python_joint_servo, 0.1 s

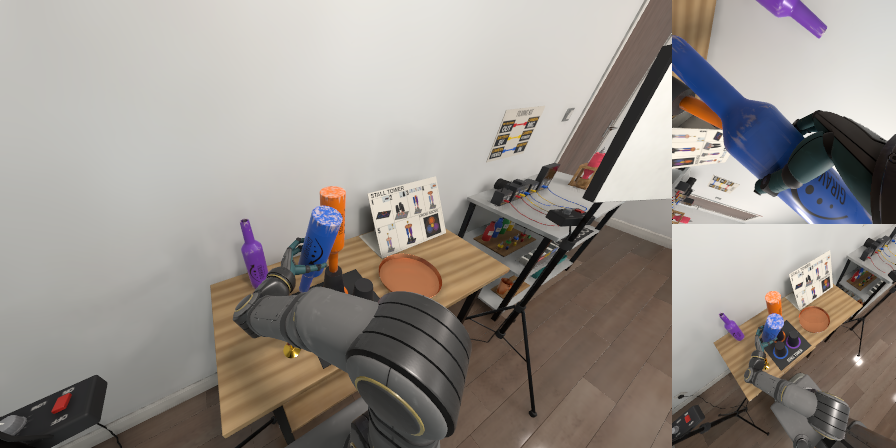R joints -1 -3 26 132 82 -78 -123, 436 -42 308, 11 -98 -18, 97 6 23, 64, tips 13 0 105, 17 77 107, 4 76 105. Torso joints 455. Base. Camera 18 118 706, 73 -39 -56, -47 -88 0
arm.servo_j([-0.018, -0.056, 0.457, 2.304, 1.427, -1.355, -2.145])
arm.gripper.move(0.064)
arm.move_thumb(0.013, 0.000, 0.105)
arm.move_index(0.017, 0.077, 0.107)
arm.move_middle(0.004, 0.076, 0.105)
torso.move(0.455)
base.move(0.000, 0.000, 0.000)

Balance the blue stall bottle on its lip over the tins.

arm.servo_j([-0.002, -0.115, 0.437, 2.344, 1.454, -1.342, -2.366])
arm.gripper.move(0.049)
arm.move_thumb(0.012, 0.041, 0.099)
arm.move_index(0.017, 0.056, 0.107)
arm.move_middle(0.003, 0.059, 0.102)
